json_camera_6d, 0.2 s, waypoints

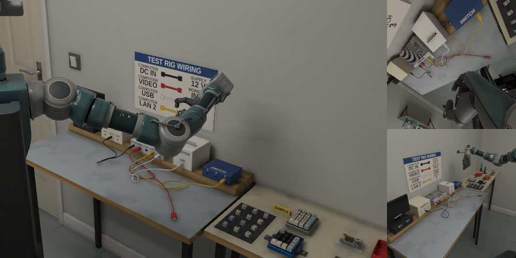R -73 -68 1584, -93 -5 37, 6 96 28, 12, tips 18 28 107, 17 66 108, 6 44 74, -10 40 66, -21 39 59. Base. Camera 903, 5 -92 -39
{"arm": {"position": [-0.073, -0.068, 1.584], "rotation": [0.366, -0.287, 0.885, 0.063, 0.957, 0.284], "gripper": 0.012, "thumb": [0.018, 0.028, 0.107], "index": [0.017, 0.066, 0.108], "middle": [0.006, 0.044, 0.074], "ring": [-0.010, 0.040, 0.066], "little": [-0.021, 0.039, 0.059]}, "base": [0.000, 0.000, 0.000]}

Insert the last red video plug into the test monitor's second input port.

{"arm": {"position": [-0.073, -0.069, 1.583], "rotation": [0.366, -0.287, 0.885, 0.064, 0.957, 0.284], "gripper": 0.012, "thumb": [0.018, 0.028, 0.107], "index": [0.017, 0.067, 0.108], "middle": [0.007, 0.044, 0.074], "ring": [-0.010, 0.040, 0.066], "little": [-0.021, 0.039, 0.060]}, "base": [-0.046, -0.009, 0.089]}
